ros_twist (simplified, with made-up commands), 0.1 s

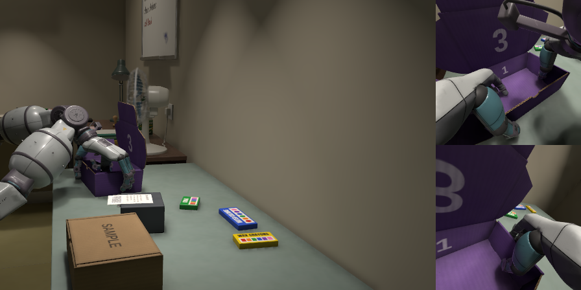R 653 -199 37, 16 -8 -98, 35 -93 13, 39, tips 20 29 153, 30 91 154, 6 86 154. L 650 -16 26, -25 -32 -91, -89 45 9, 52, tips 21 -8 153, 24 -107 154, 8 -54 91. Base. Camera 10 -1364 416, 67 72 -18, 74 -67 4

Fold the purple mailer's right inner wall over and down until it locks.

right_twist: {linear: {x: 0.014, y: -0.005, z: 0.042}, angular: {x: -0.32, y: 0.00, z: 0.40}}
right_gripper: {position: 0.035}
right_thumb: {thumb_x: 0.009, thumb_y: 0.006, thumb_z: 0.005}
right_index: {index_x: 0.000, index_y: 0.000, index_z: 0.000}
right_middle: {middle_x: 0.000, middle_y: 0.000, middle_z: 0.000}
left_twist: {linear: {x: 0.000, y: 0.000, z: 0.000}, angular: {x: 0.00, y: 0.00, z: 0.00}}
left_gripper: {position: 0.051}
left_thumb: {thumb_x: 0.000, thumb_y: 0.000, thumb_z: 0.000}
left_index: {index_x: 0.000, index_y: 0.000, index_z: 0.000}
left_middle: {middle_x: 0.000, middle_y: 0.000, middle_z: 0.000}
cmd_vel: {linear: {x: 0.000, y: 0.000}, angular: {z: 0.00}}
